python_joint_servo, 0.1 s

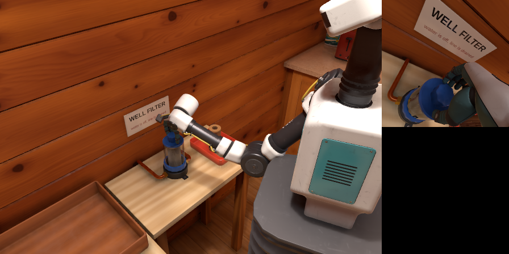R joints 29 -5 84 -25 -82 32, 573 -250 198, 0 0 -100, 83 -56 0, 58, tips 15 10 124, 21 83 126, 4 82 125, -13 83 121, -28 86 109. Torso joints 445. Base. Camera 59 612 956, 36 -73 -58, -91 -42 -4
arm.servo_j([0.504, -0.095, 1.472, -0.442, -1.431, 0.555])
arm.gripper.move(0.058)
arm.move_thumb(0.015, 0.010, 0.124)
arm.move_index(0.021, 0.083, 0.126)
arm.move_middle(0.004, 0.082, 0.125)
arm.move_ring(-0.013, 0.083, 0.121)
arm.move_little(-0.028, 0.086, 0.109)
torso.move(0.445)
base.move(0.000, 0.000, 0.000)

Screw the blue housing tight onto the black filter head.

arm.servo_j([0.476, 0.037, 1.586, 0.000, -1.421, 0.054])
arm.gripper.move(0.057)
arm.move_middle(0.003, 0.083, 0.125)
arm.move_ring(-0.013, 0.084, 0.121)
